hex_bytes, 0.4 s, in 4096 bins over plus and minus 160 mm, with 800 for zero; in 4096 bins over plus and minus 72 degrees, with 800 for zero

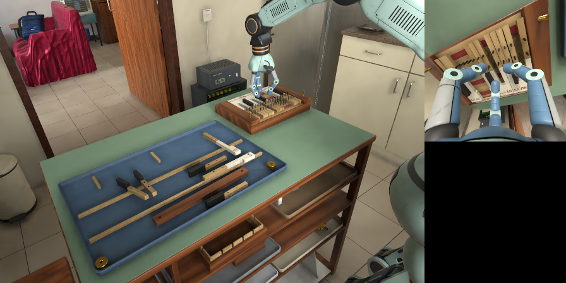R 167 483 1074, 7 100 -1, -94 8 32, 34, tips 0 -25 147, 21 13 146, -21 13 147. Base. Camera 1415, -3 55 84, 100 5 0

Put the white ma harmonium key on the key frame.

BD39017E87F1814C48C29800800800800800800800800800800800800
